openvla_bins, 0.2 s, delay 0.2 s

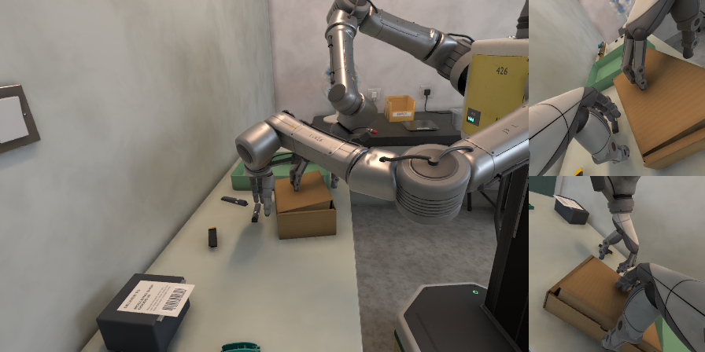R 147 26 910, 2 93 38, -100 2 0, 91, tips 10 -1 134, 25 107 135, 7 107 135, -11 104 131. L 7 78 874, 9 92 38, 9 37 -92, 56, tips 13 -17 134, 25 -88 135, 7 -89 135, -11 -89 132. Base. Camera 1257, -9 -92 -38

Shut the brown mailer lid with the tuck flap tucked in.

129 130 129 128 131 118 217 128 128 128 128 128 128 127 126 129 128 128 128 127 113 121 128 128 128 146 128 128 128 128 128 128 128 128 128 128 128 128 128 128 128
